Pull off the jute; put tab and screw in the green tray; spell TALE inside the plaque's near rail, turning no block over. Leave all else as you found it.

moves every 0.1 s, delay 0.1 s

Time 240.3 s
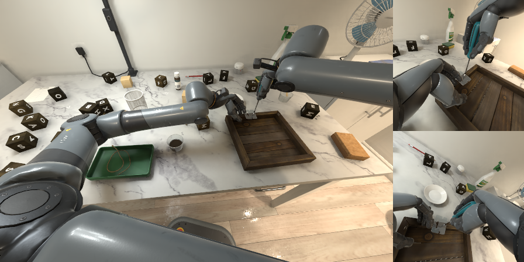C550 R563577363499600500536500593001t524536622i525563626m506546619r486543556e613526268 L546596353567569470457503410034t517478624i526428625m506428624r485428621e419578316 E513550

R499501503499529499500
R499501503499530499500
R499501503500530499500
R499501503500530499500e478496521
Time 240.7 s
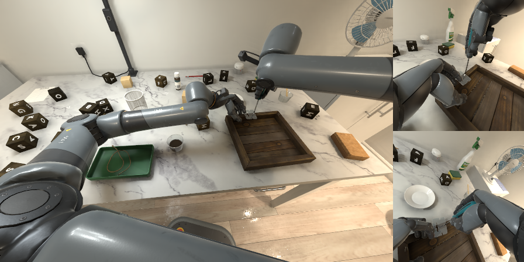C550 R563578364500600500573500569001t524536622i525563626m506546619r486543556e606525277 L546596353567568470457503410034t517478624i526428625m506428624r485428621e419578316 E513550

R499501503499530499500
R500500504499529500500
R501501504499529500500e477498518
R501501503500530499500e472489516 Lr500495502
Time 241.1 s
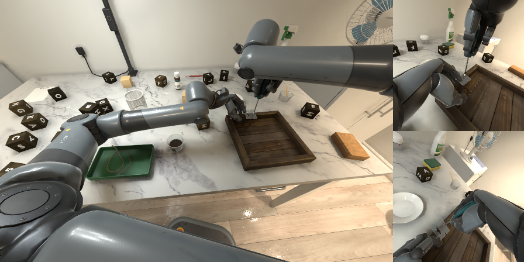C550 R563578365499600500595501530001t524537622i525563626m506546619r486543556e596524286 L546596353567569470457503410034t517478624i526428625m506428624r485428621e419578316 E513550

R500500503500529499500e469482512
R501500503500523500500e473483508
R502500502500516500500e481489505
R502501501500509500500
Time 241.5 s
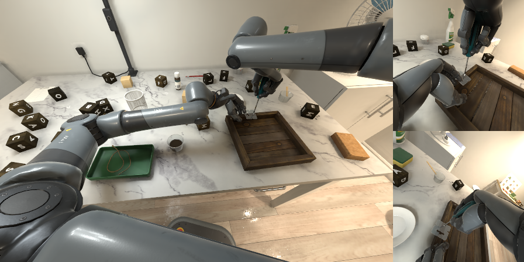C550 R563578365500600500600500495001t524537622i525562626m506546619r486543556e585518290 L547596353567568470457503410034t517478624i526428625m506428624r485428621e419578316 E513550

R501501502t498511496i498484494m500502501
Rt497508497i498485495m500503502 Lr500495501
hold
Rm500504502
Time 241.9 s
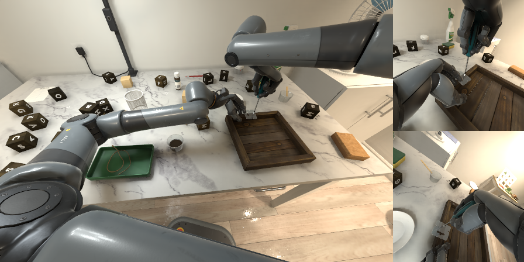C550 R563577365500600500600500492002t524536622i525562626m506545619r486543556e584518290 L546596353567568470457503410034t517478624i526428625m506428624r485428621e419578316 E513550

R500503501i498486495
R500504500499499500500
R500506500499493500500
R500507500500486500500
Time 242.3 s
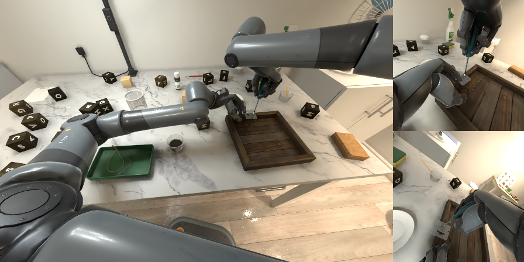C550 R563578365500600500600500497002t524536622i525562626m506545619r486543556e585518289 L547596353567568470457503410034t517478624i526428625m506428624r485427621e419578316 E513550

R500507500500479500500t498511496i498485495m500503502
R501506500499473501500t498513496i498484495
R501505499498470501500t498515495i498483494m500502502
R501505499499470501500
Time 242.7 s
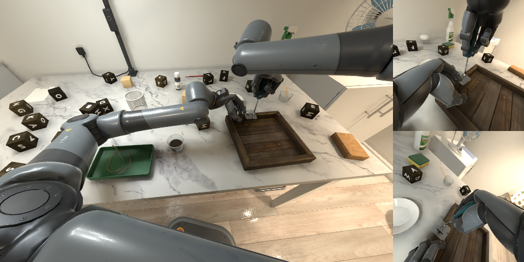C550 R563578365500600500596500528001t524536622i525562626m506545619r486543556e591517286 L547596353567568470457503410034t517478624i526428625m506428624r485427621e419578316 E513550

R501506499499470501500 Lr500497502
R501506499499470501500
R501505499499470501500
R502505499499469501500
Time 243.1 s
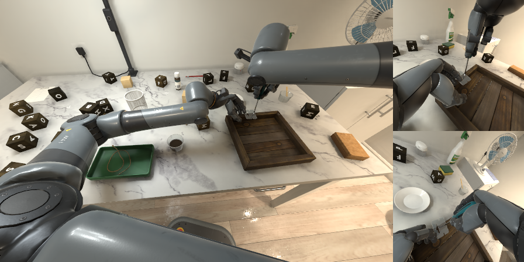C550 R563578364500600500571500571001t524536622i525562626m506545619r486543556e604518276 L546596354567568470457503410034t517478624i526428625m506428624r485428621e419578316 E513550

R502505499499469500500
R502505499499470501500
R502505499499470501500
R503505499499470501500
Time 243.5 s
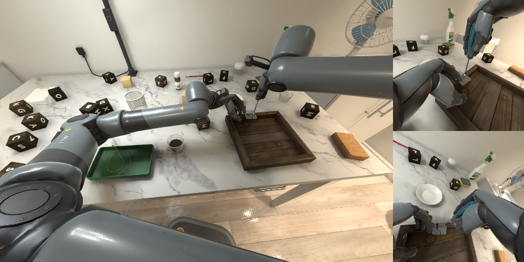C550 R563578363500600500538500593001t524536622i525562626m506545619r486543556e610520269 L546596354567568470457503410034t517478624i526428625m506428624r485428621e419578316 E513550

R503505500499470501500 Lr500496501
R503505500499469501500
R503505500499469501500
R503505500499470501500
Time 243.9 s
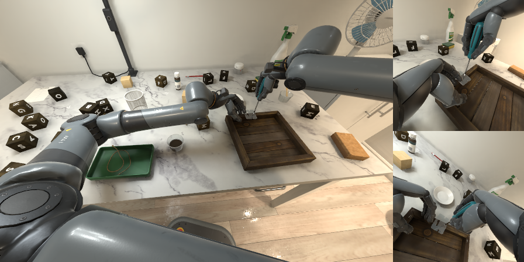C550 R564578363500600500487500599001t524536622i525562626m506545619r486543556e616523262 L546596354567568470457503410034t517478624i526428625m506428624r485427621e419578316 E513550

R503505501499470501500
R504505501499470501500
R504505501499470500500 Lr500497501
R503505502499470500500
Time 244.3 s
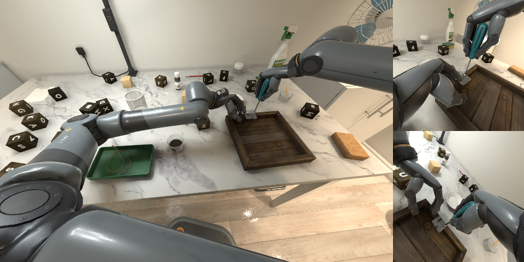C550 R565578363500600500446500584001t524536622i525562626m506545619r486543556e617526262 L546596354567568470457503410034t517478624i526428625m506428624r485427621e419578316 E513550

R503505502499470501500
R502505502499469501500
R502504502499469500500
R502504503499470500500
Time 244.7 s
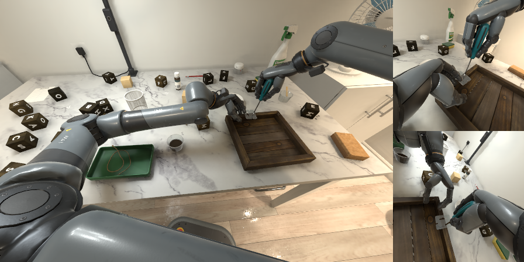C550 R566578363500600501415500552001t524536622i525562626m506545619r486543556e615532269 L546596354567568470457503410034t517478624i526428625m506428624r485427621e419578316 E513550

R502504503499470500500
R502504503499470500500
R502504503499469500500
R502504503499469500500
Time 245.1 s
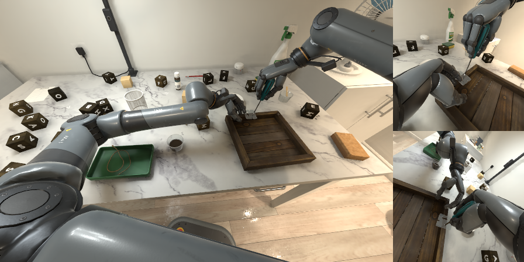C550 R567578363500600501400500510001t524536622i525562626m506545619r486543556e609537279 L546596353567568470457503410034t517478624i526428625m506428624r485428621e419578316 E513550

R501504503499470500500
R500504503499471499500
R500504503499476499500 Lr500497502
R500504503499482500500
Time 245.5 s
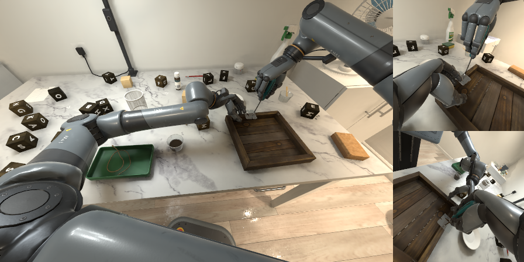C550 R567578364500600500405500469001t525536622i525562626m506545619r486543556e598539289 L547596353567568470457503410034t517478624i526428625m506428624r485428621e419578316 E513550

R501504502499490500500
hold
hold
R501500501500507499500
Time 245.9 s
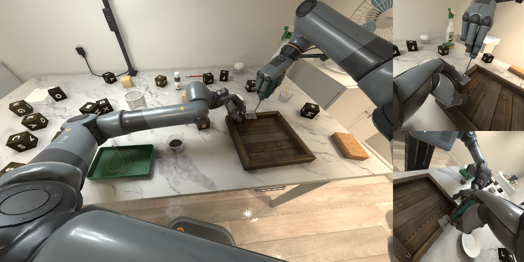C550 R567578364500600500408500461001t525536622i525562626m506545619r486543556e595539291 L546596354567568470457503410034t517478624i526428625m506428624r485428621e419578316 E513550

R500500501500514499500
R501500501500521500500
R501500500500527500500t498512496i498484495m500503502
R501501499500530500500t498513495i498483494m500502501e527494474
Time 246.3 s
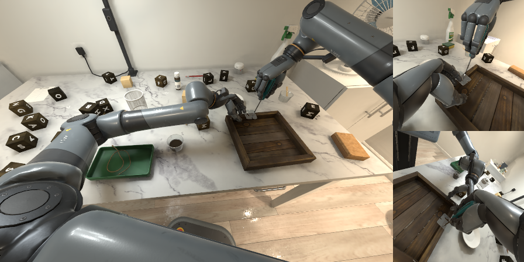C550 R567577364501600500400501490001t524536622i525562626m506545619r486543556e604539284 L546596353567568470457503410034t517478624i526428625m506428624r485428621e419578316 E513550

R500501499500530500500t499514495
R500501499500530500500 Lr500496501
R500502500500530500500
R499502500501530500500
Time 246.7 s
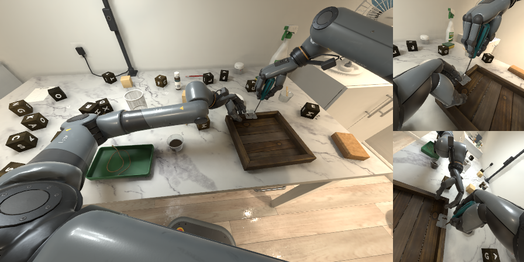C550 R566577363501600499406501535001t525536622i525562626m506546619r486543556e613536273 L546596353567568470457503410034t517478624i526428625m506428624r485428621e419578316 E513550

R499501500501530500500e513488476
R499501500500530500500
R499501500500530500500
R499502500500530500500
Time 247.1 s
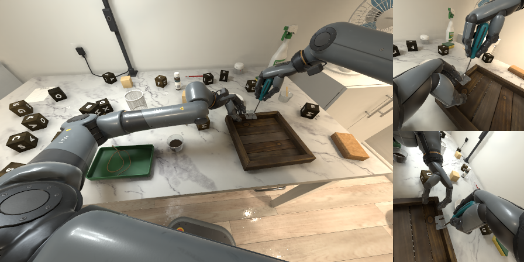C550 R565577363500600499431501572001t525536622i525562626m506546619r486543556e617531265 L546596353567568470457503410034t517478624i526428625m506428624r485428621e419578316 E513550

R499502500500530500500
R499501501500530499500
R499501501500529499500e498491497
R499502501500530499500
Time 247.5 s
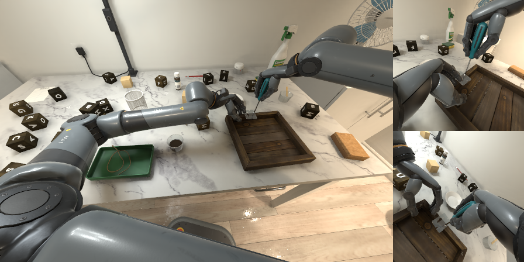C550 R565577362500600500469500595001t525536622i525562626m506546619r486543556e618528261 L546596353567568470457503410034t517478624i526428625m506428624r485428621e419578316 E513550

R499501502500530499500
R498501502500530499500
R498502502500530500500
R499502502500530500500 Lr500496502
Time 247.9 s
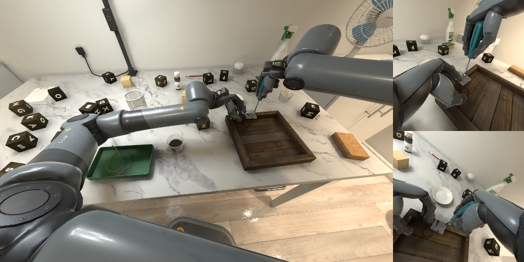C550 R564577363500600500508500600001t525536622i525562626m506546619r486543556e616526263 L546596353567568470457503410034t517478624i526428625m506428624r485428621e419578316 E513550

R499501503500529499500e486492518
R499501503499530499500
R499501503499530500500
R499501503500530500500
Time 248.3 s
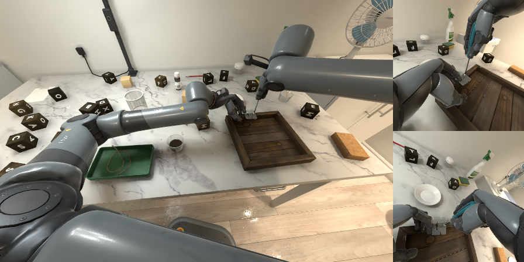C550 R563577363500600500556500583001t525536622i525562626m506546619r486543556e610524273 L547596353567568470457503410034t517478624i526428625m506428624r485428621e419578316 E513550

R499501503500530499500
R499501503500529499500
R500501503500529499500e478497520 Lr500495501
R500501503499530500500
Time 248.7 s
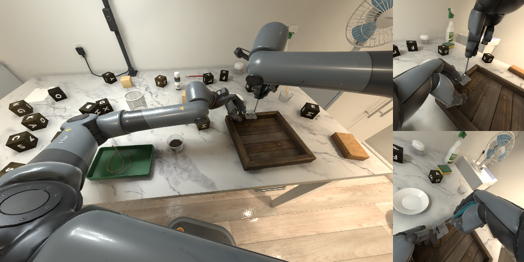C550 R563577364500600501583499555001t525536622i525562626m506546619r486543556e603524279 L546596353567568470457503410034t517478624i526428625m506428624r485428621e419578316 E513550

R500500503499530500500
R501501504500529499500e475495516
R501501504500528499500e471486512
R501500502500523500500e474485509
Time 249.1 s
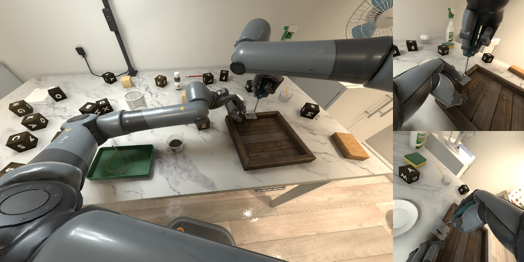C550 R563578365501600500600499508001t525536622i525562626m506546619r486543556e590521289 L546596353567568470457503410034t517478624i526428625m506428624r485428621e419578316 E513550

R501500502500517500500e481489505
R502500502500509500500
Rt498511496i498484494m500502502 Lr500496502
Rt498509497i498485495m500503502
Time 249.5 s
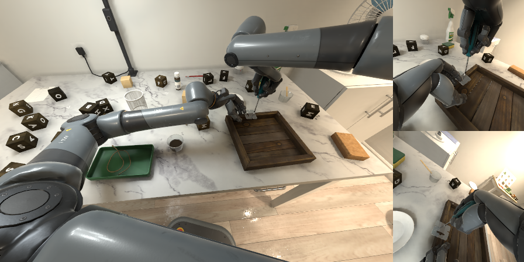C550 R563577365500600500600500492001t525536622i525562626m506546619r486543556e585518290 L546596353567568470457503410034t517478624i526428625m506428624r485428621e419578316 E513550

Ri498486495m500504502
hold
R500503502
R500504502500499500500
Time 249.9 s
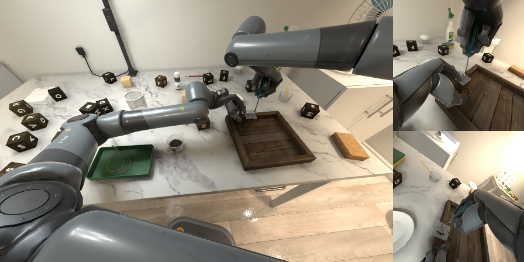C550 R563578365500600500600500492002t525536622i525562626m506546619r486543556e585519290 L546596353567568470457503410034t517478624i526428625m506428624r485428621e419578316 E513550

R500505501500493500500
R500506500499486501500t498511496i498485495m500503502
R500506500499479501500t498513495i498484494m500502502
R500505500499473500500t498515495i498483494
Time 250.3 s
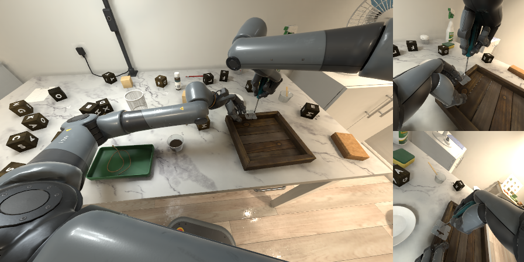C550 R563578365500600500599500511002t525536622i525562626m506545619r486543556e589518288 L547596354567568470457503410034t517478624i526428625m506428624r485427621e419578316 E513550

R500505499499470501500
R500504499499470501500
R501504499499470501500
R501505499499470501500
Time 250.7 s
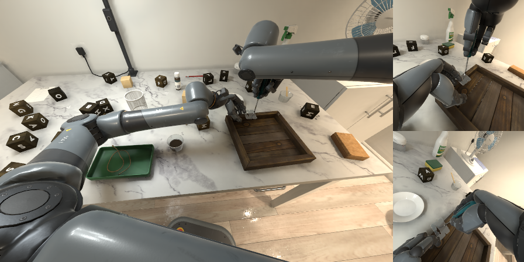C550 R562577365500600500588500548001t525536623i525562626m506545619r486543556e596517282 L546596354567568470457503410034t517478624i526428625m506428624r485427621e419578316 E513550

R501504499499469501500
R501504498499469501500
R502504499500469501500
R502504499500470501500
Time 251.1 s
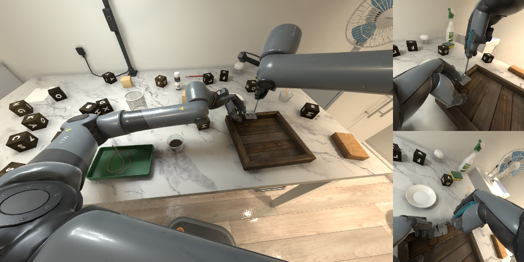C550 R563578364500600500557500582001t525536623i525562626m506545619r486543556e606519274 L546596353567568470457503410034t517478624i526428625m506428624r485428621e419578316 E513550

R502504499499470501500
R502504500499469501500
R503504500499469501500
R503504500499470501500
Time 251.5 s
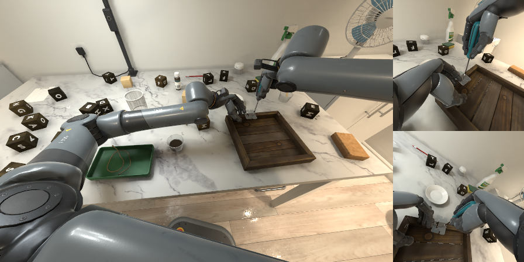C550 R564577363500600500510500600001t525536623i525562626m506545619r486543556e614523264 L546596354567568470457503410034t517478624i526428625m506428624r485428621e419578316 E513550

R503504500499470501500
R503504500499470501500
R503504501499470501500
R503504501499470501500
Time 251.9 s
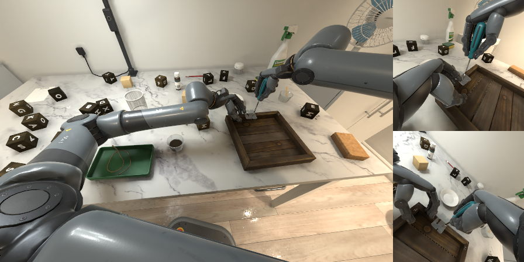C550 R565577363500600500466500594001t525536623i525562626m506545619r486543556e617525261 L546596354567568470457503410034t517478624i526428625m506428624r485427621e419578316 E513550

R503505501500470500500
R503504502500469500500
R503504502499469501500
R502504503498470501500
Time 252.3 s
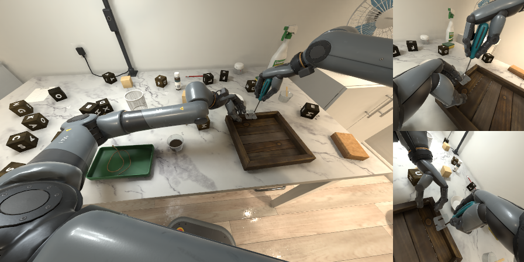C550 R565577363500600501432500574001t525536623i525562626m506545619r486543556e617528263 L546596354567568470457503410034t517478624i526428625m506428624r485427621e419578316 E513550

R502504503499470500500
R502504502499470500500
R503504502499469500500
R502504503499469500500 Lr500497501
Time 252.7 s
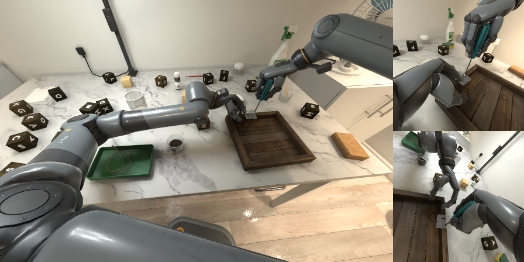C550 R566578363500600500405500532001t525536623i525562626m506545619r486543556e613535274 L546596354567569470457503410034t517478624i526428625m506428624r485427621e419578316 E513550

R501504504499469500500
R501504504499470500500
R501504503499470500500
R501503503499471500500
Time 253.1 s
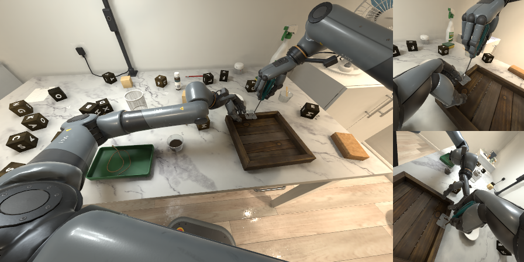C550 R567578364500600500401500487001t525536623i525562626m506545619r486543556e603539285 L546596354567569470457503410034t517478624i526428625m506428624r485428621e419578316 E513550

R500503503499476500500
R500503503500482500500
R500503502500490500500
hold
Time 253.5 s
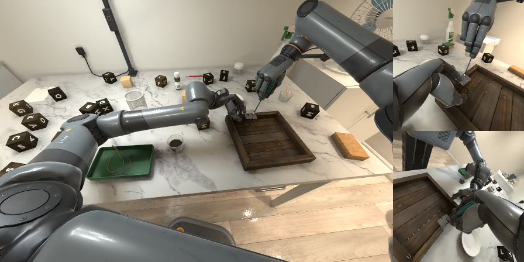C550 R567578364499600500408500461001t525536623i525562626m506545619r486543556e595540291 L547596353567568470457503410034t517478624i526428625m506428624r485428621e419578316 E513550

hold
hold
R501500501499507499500
R501499501499514499500
R501500500500522500500t498511496i498484495m500503502
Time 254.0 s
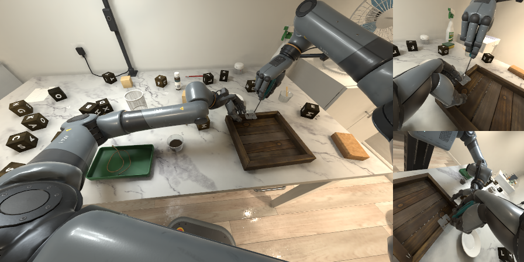C550 R567578364501600499406500467001t525536623i525562626m506546619r486543556e598539289 L547596353567568470457503410034t517478624i526428625m506428624r485428621e419578316 E513550

R500501500501527500500t498509497i498485495
R500501499500529500500e527495473
R500501499500530500500t498512496i498484495
R500501499500530500500t498514495i498483494m500502501 Lr500496502
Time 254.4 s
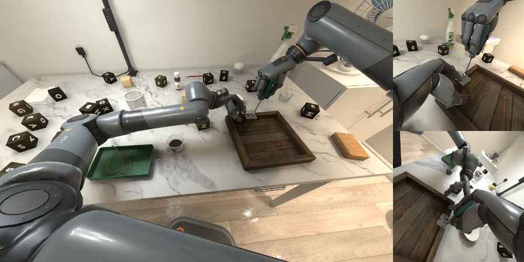C550 R566577363501600499400501507002t525536623i525562626m506546619r486543556e609538279 L546596353567568470457503410034t517478624i526428625m506428624r485428621e419578316 E513550

R500501499500530500500m500501501
R499502500501530500500
R499502500501530500500e513488476
R499501500500530500500
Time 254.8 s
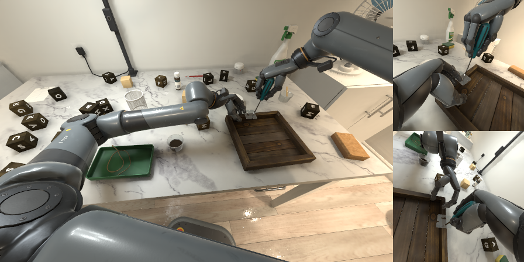C550 R566577363501600500413501550001t525536623i525562626m506545619r486543556e616534269 L546596353567568470457503410034t517478624i526428625m506428624r485428621e419578316 E513550

R499501500500530500500
R499502500500530500500
R499501501500530500500
R499501501500530499500
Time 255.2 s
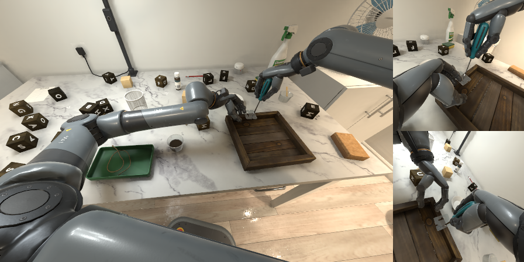C550 R565577362500600499444501583001t525536623i525562626m506545619r486543556e618530262 L546596353567568470457503410034t517478624i526428625m506428624r485428621e419578316 E513550

R498501501500530499500
R498502501500530499500e497492501
R499502502500530499500
R499501502500530499500 Lr500495501
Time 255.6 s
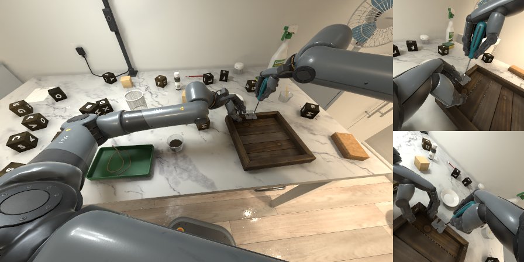C550 R564577362500600500486500599001t525536623i525562626m506545619r486543556e617527262 L546596353567568470457503410034t517478624i526428625m506428624r485428621e419578316 E513550

R498501502500530500500
R499501503500530499500
R499501503500529499500e487494517
R499501503500529499500
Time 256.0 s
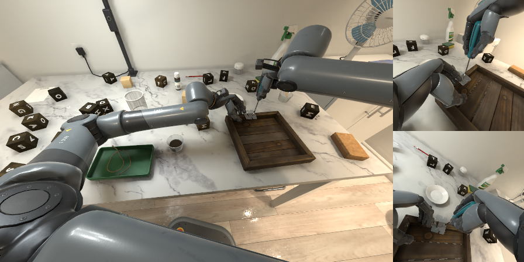C550 R564577363500600500525500597001t525536623i525562626m506545619r486543556e614527267 L546596353567568470457503410034t517478624i526428625m506428624r485428621e419578316 E513550

R499501503500530499500
R499501503499530500500
R499501503500530500500
R499501503500530499500e478496521 Lr500496502
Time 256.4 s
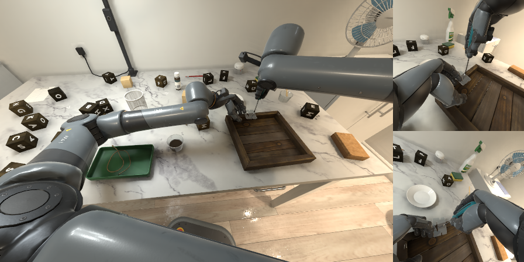C550 R563577364500600500569500572001t525536623i525562626m506545619r486543556e606525277 L546596353567568470457503410034t517478624i526428625m506428624r485428621e419578316 E513550

R499501503499529499500
R500500504500529500500
R501501504500530500500e477498518
R501501503499530499500e472490516
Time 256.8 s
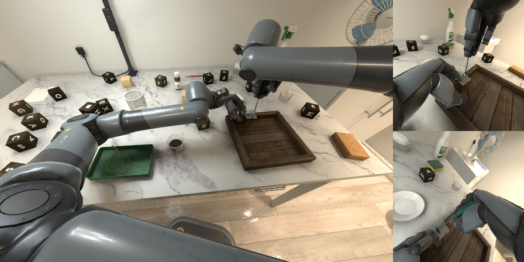C550 R563577364500600500594500535001t525536623i525562626m506545619r486543556e596524286 L546596353567568470457503410034t517478624i526428625m506428624r485428621e419578316 E513550

R501501503500528499500e469483513
R501501503500523499500e473484508
R502500503500517500500e480489505
R502500502500509500500
